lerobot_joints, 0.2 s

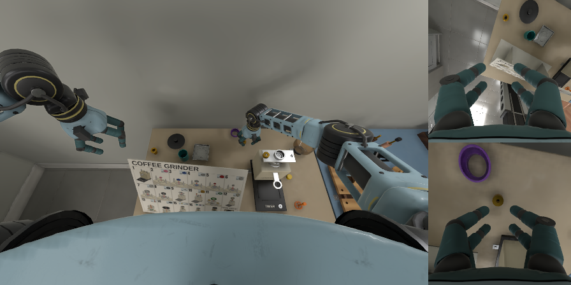R joints 56 22 -92 54 -109 60 -61, 513 -172 801, 0 0 -100, 15 -99 0, 33, tips 18 -24 131, 19 25 131, -19 25 131, -19 -25 131. L joints 98 88 -95 137 -87 92 -21, 332 298 1125, 0 0 -100, 35 -94 0, 44, tips 19 30 131, 19 -30 131, -19 -31 131, -19 30 131. Torso joints 843. Base. Head 0 62. Camera 118 1 1524, 47 0 -88, 0 -100 0
{"right_j1.pos": 56.1, "right_j2.pos": 21.7, "right_j3.pos": -92.4, "right_j4.pos": 53.7, "right_j5.pos": -108.5, "right_j6.pos": 59.6, "right_j7.pos": -60.9, "right_grip.pos": 29, "right_thumb_x.pos": 18.1, "right_thumb_y.pos": -24.3, "right_thumb_z.pos": 131.0, "right_index_x.pos": 18.6, "right_index_y.pos": 24.6, "right_index_z.pos": 131.1, "right_middle_x.pos": -18.6, "right_middle_y.pos": 24.8, "right_middle_z.pos": 131.1, "right_ring_x.pos": -18.6, "right_ring_y.pos": -24.7, "right_ring_z.pos": 131.1, "left_j1.pos": 97.9, "left_j2.pos": 87.8, "left_j3.pos": -94.6, "left_j4.pos": 137.0, "left_j5.pos": -87.4, "left_j6.pos": 92.0, "left_j7.pos": -20.5, "left_grip.pos": 40, "left_thumb_x.pos": 18.9, "left_thumb_y.pos": 30.4, "left_thumb_z.pos": 130.8, "left_index_x.pos": 18.6, "left_index_y.pos": -30.3, "left_index_z.pos": 130.9, "left_middle_x.pos": -18.6, "left_middle_y.pos": -30.9, "left_middle_z.pos": 131.0, "left_ring_x.pos": -18.6, "left_ring_y.pos": 30.3, "left_ring_z.pos": 130.9, "t1.pos": 843.0, "forward.pos": 0.0, "left.pos": 0.0, "turn_left.pos": 0.0, "pan.pos": -0.1, "tilt.pos": 61.9}

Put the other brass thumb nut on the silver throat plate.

{"right_j1.pos": 55.7, "right_j2.pos": 21.1, "right_j3.pos": -92.4, "right_j4.pos": 52.6, "right_j5.pos": -108.5, "right_j6.pos": 59.1, "right_j7.pos": -61.3, "right_grip.pos": 29, "right_thumb_x.pos": 18.1, "right_thumb_y.pos": -24.3, "right_thumb_z.pos": 131.0, "right_index_x.pos": 18.6, "right_index_y.pos": 24.7, "right_index_z.pos": 131.0, "right_middle_x.pos": -18.6, "right_middle_y.pos": 24.8, "right_middle_z.pos": 131.0, "right_ring_x.pos": -18.6, "right_ring_y.pos": -24.8, "right_ring_z.pos": 131.0, "left_j1.pos": 97.9, "left_j2.pos": 87.8, "left_j3.pos": -94.6, "left_j4.pos": 137.0, "left_j5.pos": -87.4, "left_j6.pos": 92.0, "left_j7.pos": -20.5, "left_grip.pos": 40, "left_thumb_x.pos": 18.9, "left_thumb_y.pos": 30.6, "left_thumb_z.pos": 130.8, "left_index_x.pos": 18.6, "left_index_y.pos": -30.5, "left_index_z.pos": 130.9, "left_middle_x.pos": -18.6, "left_middle_y.pos": -31.4, "left_middle_z.pos": 131.2, "left_ring_x.pos": -18.6, "left_ring_y.pos": 31.2, "left_ring_z.pos": 130.9, "t1.pos": 843.0, "forward.pos": 0.0, "left.pos": 0.0, "turn_left.pos": 0.0, "pan.pos": -0.1, "tilt.pos": 61.9}
